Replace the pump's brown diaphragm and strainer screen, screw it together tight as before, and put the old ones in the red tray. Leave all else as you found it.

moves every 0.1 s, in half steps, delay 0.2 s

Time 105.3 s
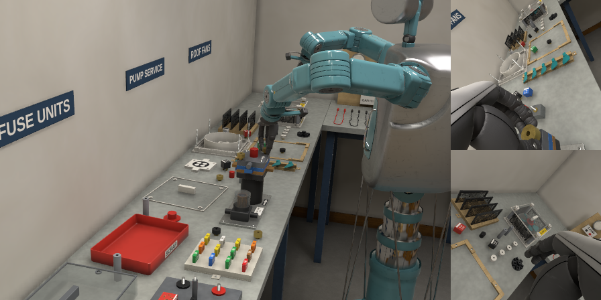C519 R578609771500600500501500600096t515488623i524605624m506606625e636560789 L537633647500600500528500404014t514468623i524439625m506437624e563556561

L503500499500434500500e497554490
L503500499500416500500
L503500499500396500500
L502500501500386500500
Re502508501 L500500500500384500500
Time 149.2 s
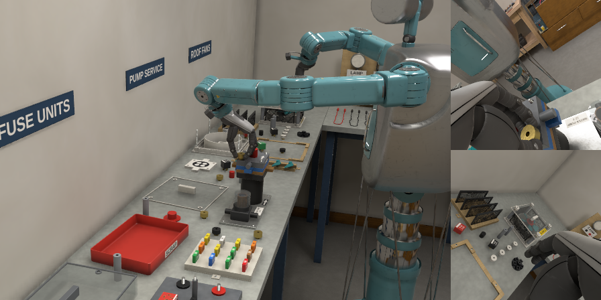C519 R578609771500600500501500600096t515488623i524605624m506606625e636561789 L516633632500600500400500491015t515468624i524439625m506436625e550577599

L502500501500394500500m500514494
L501500503500382500500
L500502506498380499500t512475491i497509497e537500379
L500502506497380501500t514480494i497507498m497514494
L499500504499384502500t510481494
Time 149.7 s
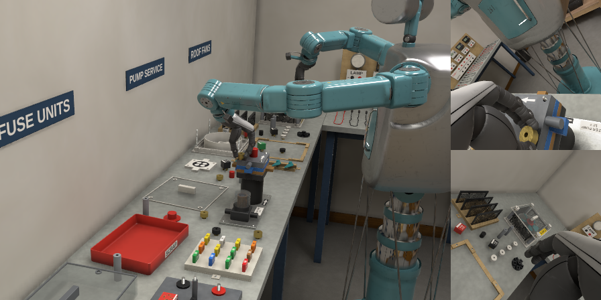C519 R578609771500600500501500600096t515488623i524605624m506606625e636561789 L516633631500600501425501434013t507466623i525443624m508434626e554578580

L500502500500392500500t505481494m499511496e547480417
L500502500500400500500t502483494i498509497m500509496
L500502500500410500500t501483494
L501502498502420501500t501481493i498510496
L501502498500422500500t501478492i498512496m500511495
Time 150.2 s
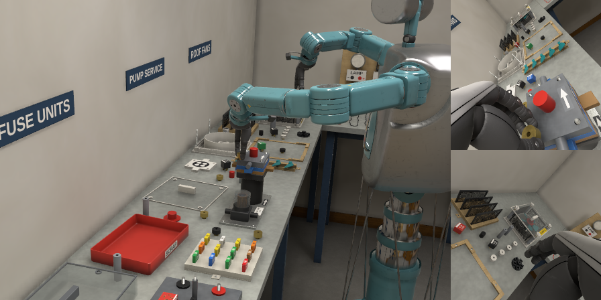C519 R578609771500600500501500600096t515488623i524605624m506606625e636561789 L516633632500600499515499401015t518468624i524439625m505437625e565573557

L500502500501422498500t502475490i498514495m500513494
L500502500500420500500t502473489i497515495m500515493
L500502500500414500500
L498502499500402500500
L498502499500392500500t503475490i497513495m500514494
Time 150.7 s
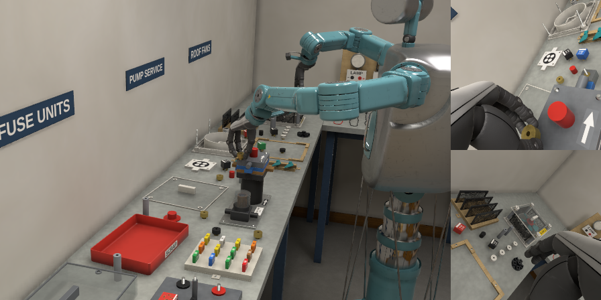C519 R578609771500600500501500600096t515488623i524605624m506606625e636561789 L517633632500600500576500436014t516467624i525440625m506437625e568571553

L498500499500386500500t503477491i497512495m500513494e451504574
L498500499500384500500t503479492m500512494
L498500499498382499500t503480493i498511496m499512495
L499502497498382499500t502478492e462512599
L501502498498384499500t502476491i498512496m499513494e470486600
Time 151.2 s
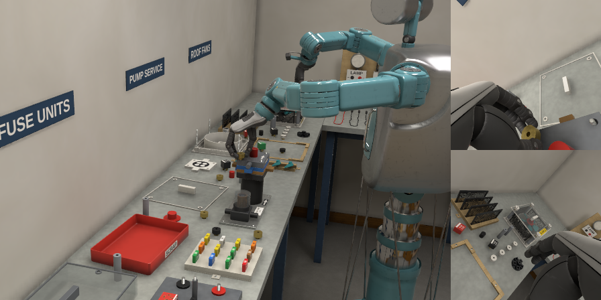C519 R578610771500600500501500600096t515488623i524605624m506606625e636561789 L516633633500600501597500525015t516468624i524440625m506437625e558573568

L501502498498386499500e478462596
L501502498498386499500e485454592
L501500498498400499500t501485495i498507497m500507497e493460576
L501500498500434500500t500497500i500501500m500501500
L501500498500468500500t500501500i500499500m500499500e499492521
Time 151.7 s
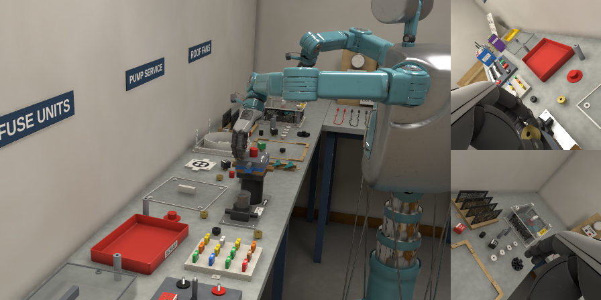C519 R578610771500600500501500600096t515488623i524605624m506606625e636561789 L516633633500600500526500597014t516468624i525440625m505437625e551568593

Lt500501500i500499500m500499500
Lt500501500i500498500m500498500
Lt500501500i500497500m500497500
Lt500505500i499492500m500495500
Lt500506500m501497500
